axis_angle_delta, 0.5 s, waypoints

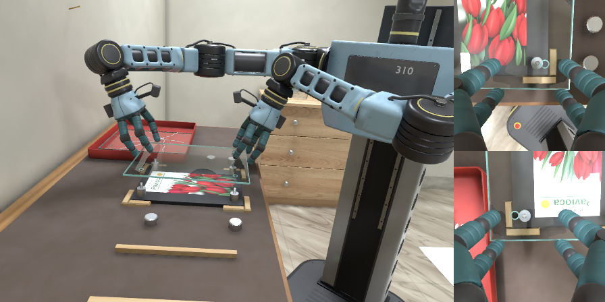R 493 -421 846, -26 31 -91, 77 64 0, 60, tips 18 -38 131, 19 38 131, -19 38 131, -19 -38 131. L 338 -235 846, 26 -31 -91, -76 -65 0, 60, tips 19 38 131, 19 -38 131, -19 -38 131, -19 38 131. Base. Camera 931 200 1118, -72 -59 -35, -65 75 7

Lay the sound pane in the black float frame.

right position: -0.2 0.6 0.0; rotation: 0.79 0.60 0.14 0.8; thumb: 0.0 0.0 0.0; index: 0.0 0.0 0.0; middle: 0.0 0.3 0.1; ring: 0.0 0.1 0.1
left position: 0.4 -0.3 0.0; rotation: -0.63 -0.62 -0.46 1.0; gripper: 6.0; thumb: 0.0 0.0 0.0; index: 0.0 0.0 0.0; middle: 0.0 0.2 0.0; ring: 0.0 0.2 0.0
base: -0.1 -0.1 0.2
